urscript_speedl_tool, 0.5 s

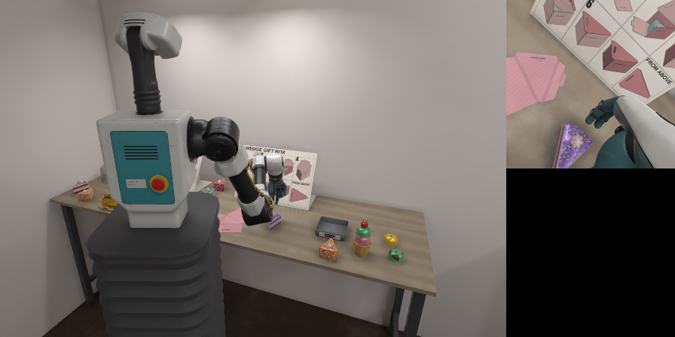R 84 677 1301, -9 95 -28, 28 30 91, 65, tips 15 7 124, 24 85 125, 6 88 125, -10 40 67, -22 39 60. Base. Camera 789, 0 36 93, 100 1 0

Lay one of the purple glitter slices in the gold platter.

speedl(in_tool([0.001, 0.000, 0.001, 0.00, 0.00, 0.00]), a=5)
rq_move(150)
set_thumb([0.000, 0.021, -0.002])
set_index([-0.001, -0.012, -0.002])
set_middle([0.000, -0.017, -0.002])
set_ring([0.000, 0.000, -0.005])
set_little([0.001, 0.001, -0.003])
set_base([0.000, 0.000, 0.000])
